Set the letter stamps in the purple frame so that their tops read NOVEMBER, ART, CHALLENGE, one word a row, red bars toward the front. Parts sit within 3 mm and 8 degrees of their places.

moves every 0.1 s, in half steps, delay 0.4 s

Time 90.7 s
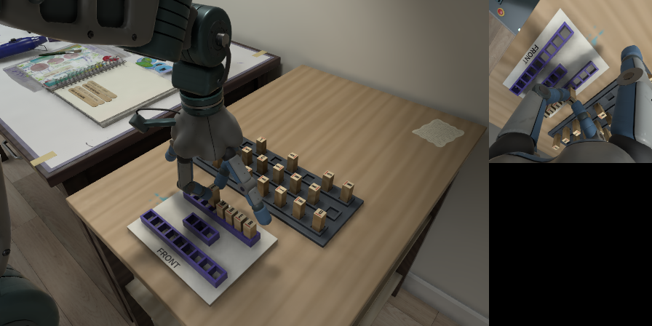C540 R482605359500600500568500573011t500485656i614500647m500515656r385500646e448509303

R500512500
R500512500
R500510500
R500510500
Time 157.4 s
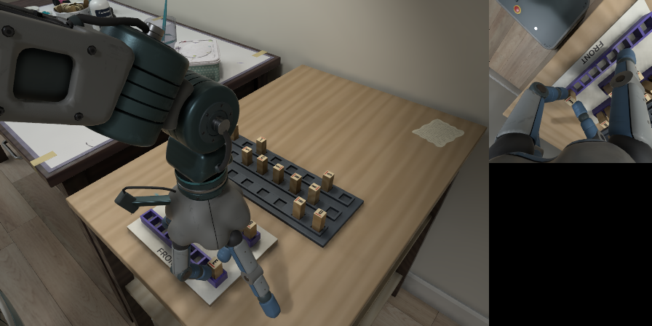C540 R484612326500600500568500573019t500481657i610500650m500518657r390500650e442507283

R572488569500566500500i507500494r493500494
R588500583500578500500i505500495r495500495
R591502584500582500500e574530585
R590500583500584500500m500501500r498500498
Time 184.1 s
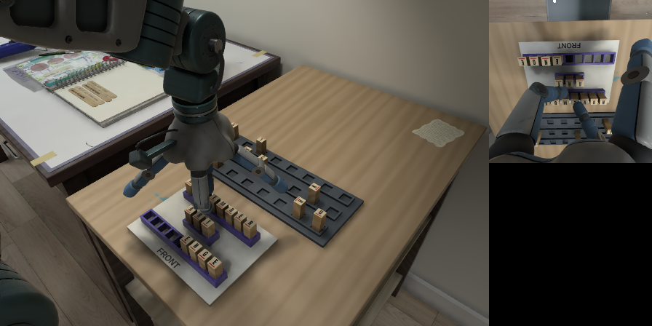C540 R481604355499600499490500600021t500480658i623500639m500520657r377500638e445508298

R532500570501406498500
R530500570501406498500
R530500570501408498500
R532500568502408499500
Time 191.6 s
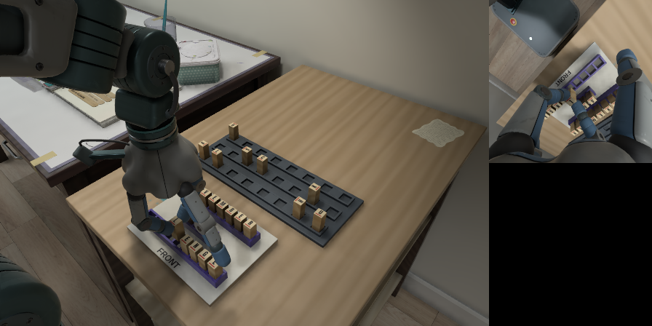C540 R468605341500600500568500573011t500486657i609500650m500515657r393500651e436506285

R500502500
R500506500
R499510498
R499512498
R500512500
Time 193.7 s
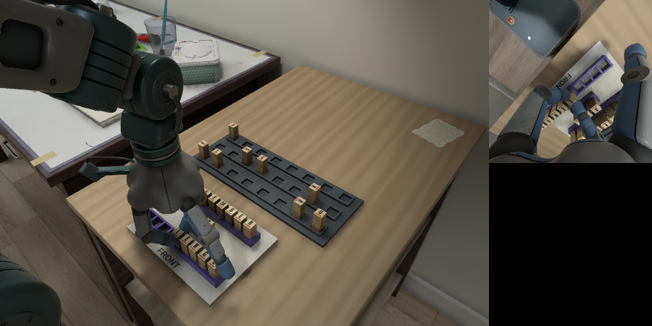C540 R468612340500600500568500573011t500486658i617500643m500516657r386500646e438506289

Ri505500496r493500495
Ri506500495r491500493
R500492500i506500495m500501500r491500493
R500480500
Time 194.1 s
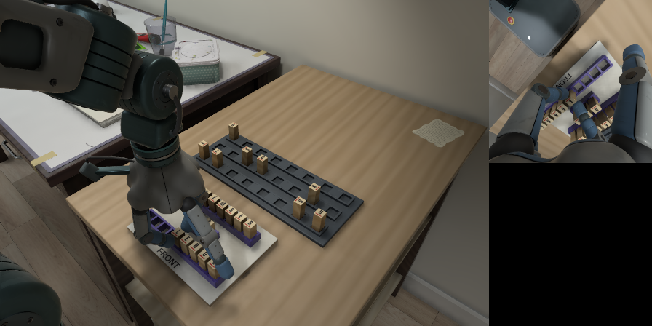C540 R468612340500600500568500573019t500482658i615500645m500520657r388500648e438506289

R503470512r496500497
R508464529i501500499
R517474562
R528490592r499500499
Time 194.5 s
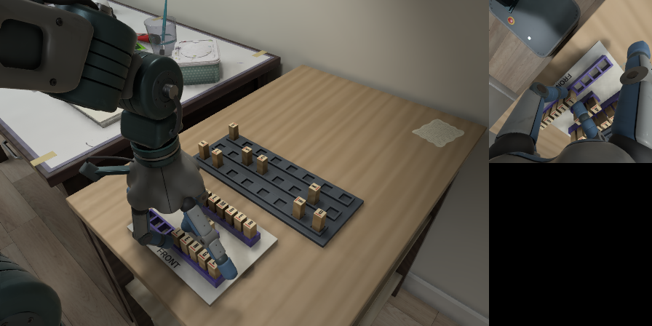C540 R468611340500600500568500573021t500480658i621500641m500520657r380500642e438506288

R534500613e542514598
R535500617
R534500613
R533500615
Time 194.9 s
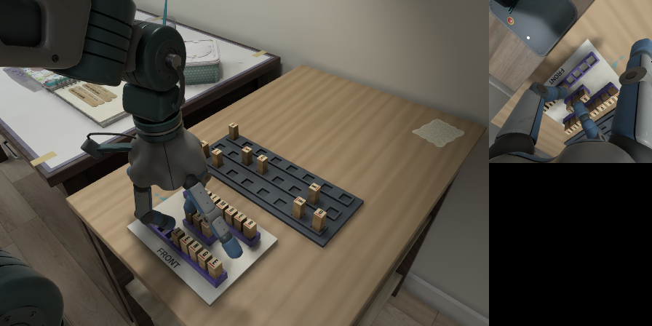C540 R470604347500600500568500573022t500480658i624500639m500521657r377500639e438506291

R530502604
R526502584
R519504559
R510508537
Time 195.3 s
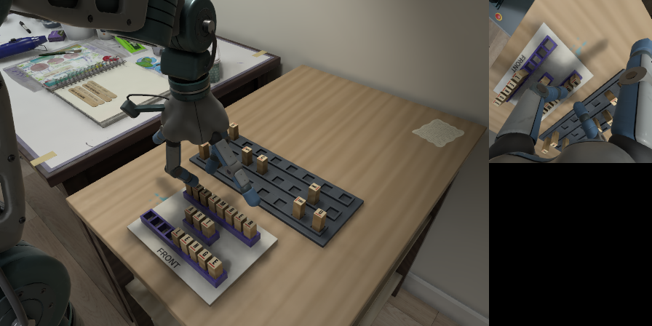C540 R477604371499600499568501573022t500480658i624500639m500521657r376500638e447510313

R505508517
hold
hold
hold
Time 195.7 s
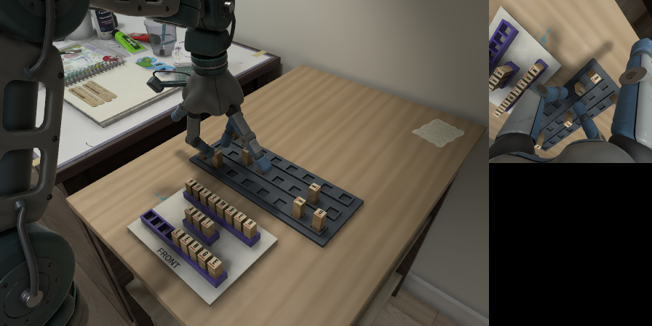C540 R483605389499600499568501573022t500480658i624500639m500521657r376500638e451516329

R493512506
R486524510
R488528510
R495524504
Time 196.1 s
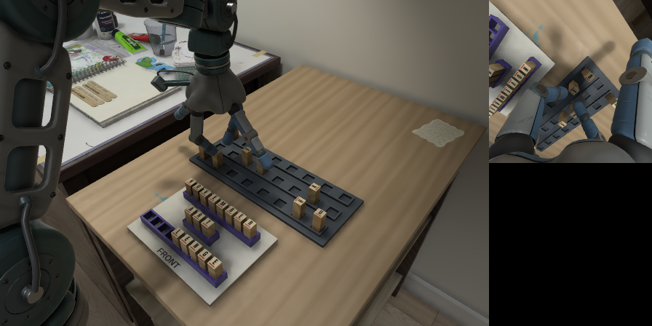C540 R483606391500600500568500573022t500480658i624500639m500521657r376500638e452516331

R498514501
hold
R500500500
hold
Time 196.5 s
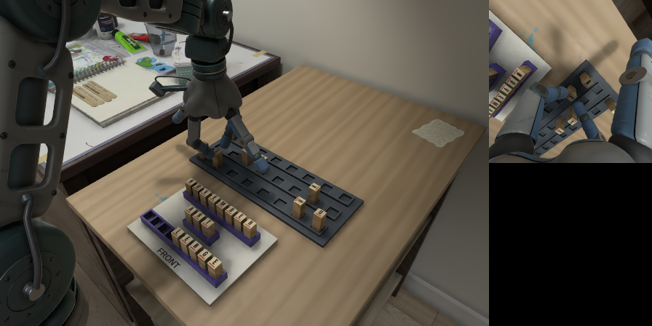C540 R481610393500600500568500573022t500480658i624500639m500521657r376500638e451517333

Rt500505500m500495500
hold
Rt500505500m500495500
Rt500505500m500495500
Rt500503498m500496498
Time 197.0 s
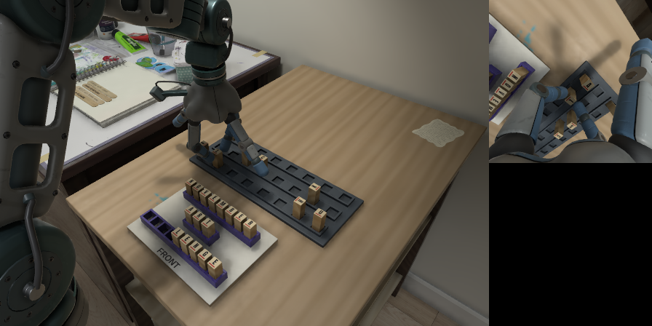C540 R481612393500600500568500573022t500480658i624500639m500521657r376500638e452518333

Rt500506496i498500502m500490494r503500502
Rt500509494i494500505m500484491r506500506
Ri493500506r507500506
R500498500i493500506r507500505
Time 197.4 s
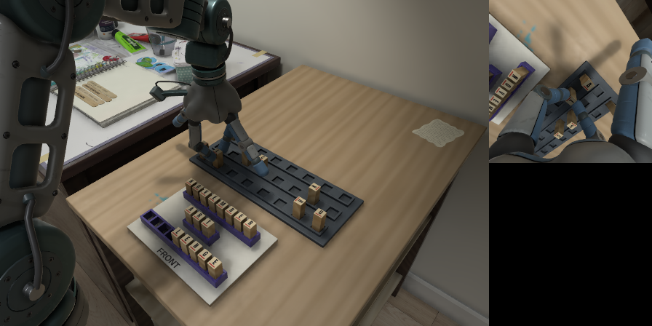C540 R481612393500600500568500573013t500485658i624500639m500517658r376500638e452518333

R500492500i493500505r507500505
R500478500i493500505r507500505
R500452500i493500505r507500505
R499432496i493500505r507500505
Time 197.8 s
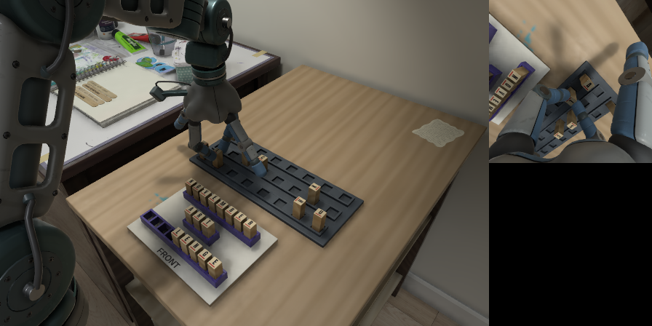C540 R481612393500600500568500573011t500486657i618500643m500516657r382500643e452518333

R494436485i493500505r507500504
R488456466i496500502r507500504
R477478434i500500499
R466494404i503500498r505500503
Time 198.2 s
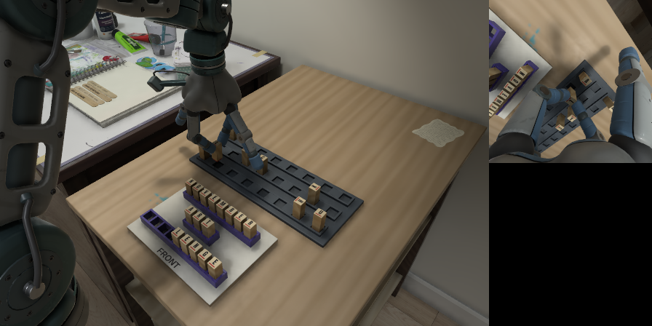C540 R481605393500600500568500573011t500486657i610500649m500516657r390500649e451516332

R463500390
R463500390i497500502r503500501
R461500391i497500502
R461500391
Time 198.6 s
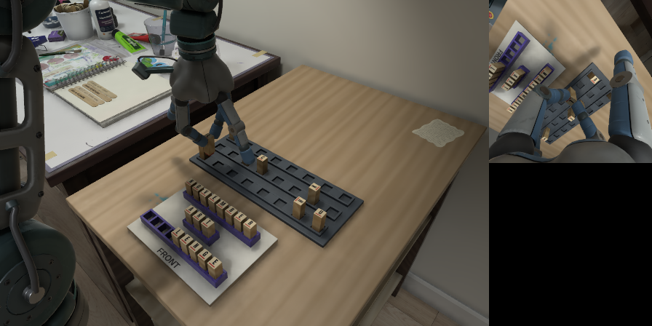C540 R478597383500600500568499573011t500486657i606500652m500516657r397500654e447512323

R467500405r502500501e476496409
R475500426i501500499
R484504451
R490512472
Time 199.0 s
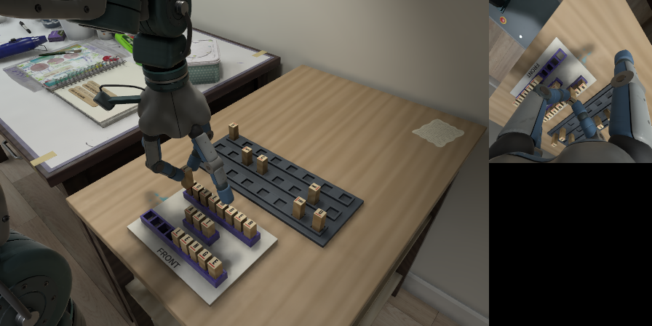C540 R470597359501600501568499573011t500486657i605500652m500516657r401500655e440507301

R494524487i498500501m500485492
R499534496i496500502
R501532502
R500524500i496500502
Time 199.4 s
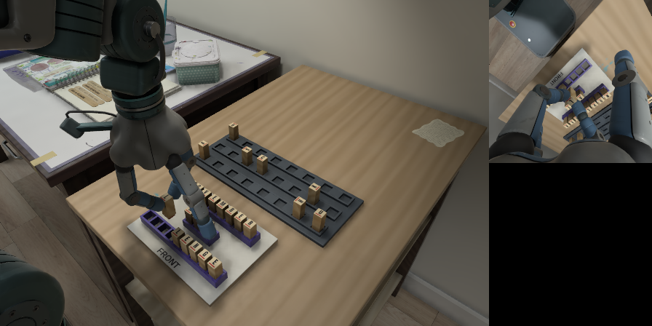C540 R465597345501600501568499573011t500486657i606500652m500516657r403500656e435506285

R500512500
R500504500i496500502
hold
hold
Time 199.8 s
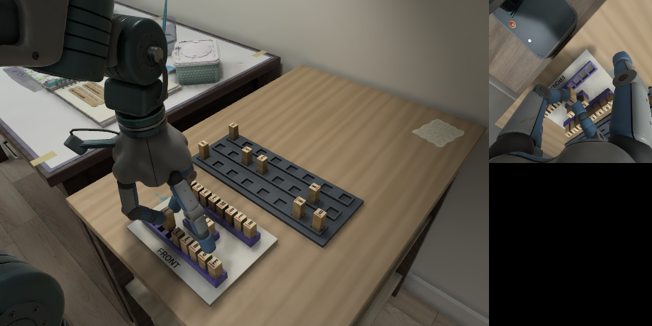C540 R464604344500600500568500573011t500486657i603500654m500516657r403500656e436506286

Rt500508497i506500497r493500497
hold
Ri507500496r493500496
Ri506500496r494500496
Ri506500496r495500497
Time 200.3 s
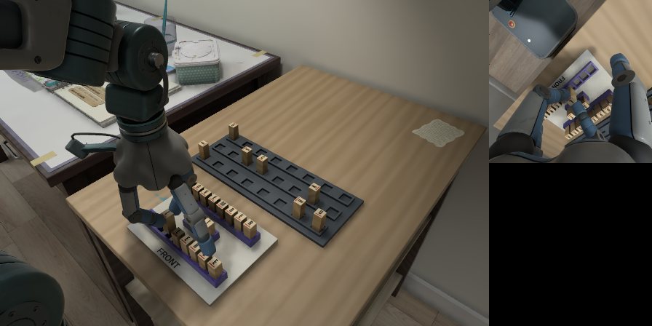C540 R464605344500600500568500573011t500486657i599500655m500516657r403500656e436506287

Ri506500496r494500496
Ri506500496r494500496
Ri506500496r494500496
hold
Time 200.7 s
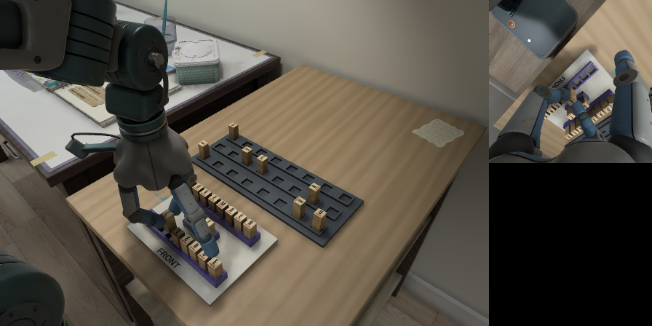C540 R464605344500600500568500573011t500485657i606500651m500515657r395500652e436506287

hold
R500502500
R499506498
R499510498
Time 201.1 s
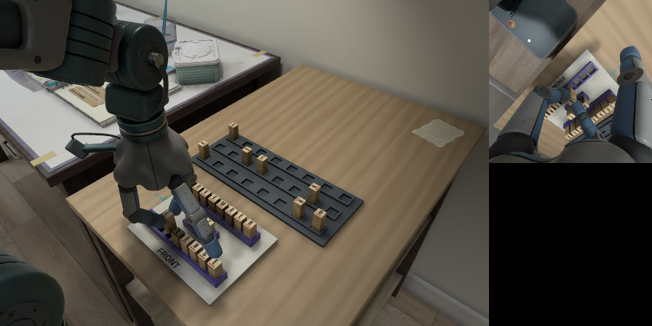C540 R464605344500600500568500573011t500485657i613500647m500515657r388500648e436506287

R499512498
R500512500
R500512500
R500512500
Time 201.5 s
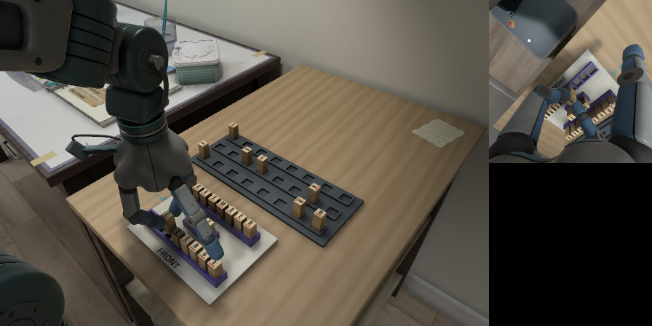C540 R464605344500600500568500573011t500485657i615500645m500515657r386500646e436506287

R500512500
R500510500
R500510500
R500512500
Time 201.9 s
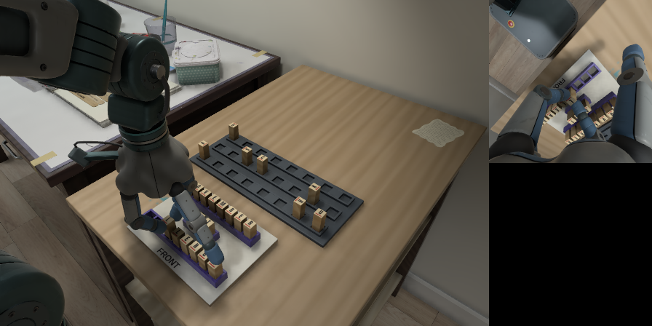C540 R464608344500600500568500573011t500485657i615500645m500515657r386500646e437506288

R500510500
R500506500
R500502500
hold
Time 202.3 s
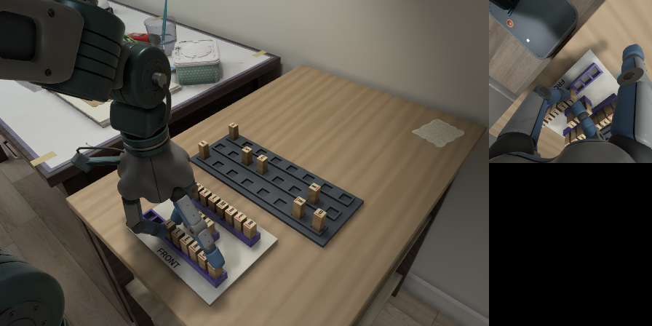C540 R464611344500600500568500573011t500485657i615500645m500515657r386500646e438506289

hold
Rt500505497i502500499m500490495r499500499
Rt500501499i501500500m500498499
Rt500498500i499500500m500502500r501500500
Rt500497500m500504500r501500501
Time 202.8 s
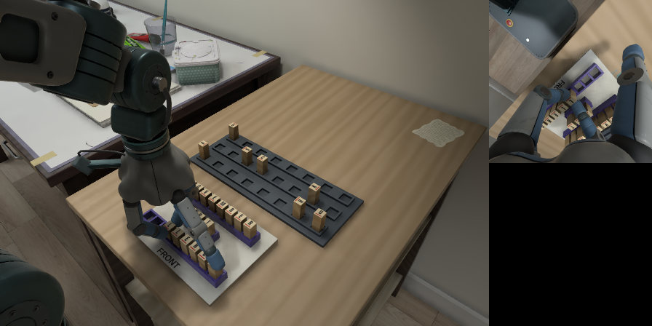C540 R464611344500600500568500573011t500485657i615500645m500515657r385500646e438506290

Rt500497500
Rr500500501
Rr501500501
Rt500499500
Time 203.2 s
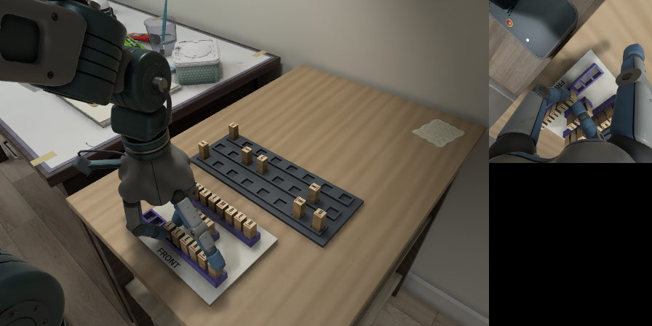C540 R464612344500600500568500573015t500484657i616500645m500517657r385500645e438506290

R500496500i500500501r499500499
R500486500m500499500
R502474506500496500500t500499500i501500500r501500500
R503466518500486500500i504500496m500501500r497500497
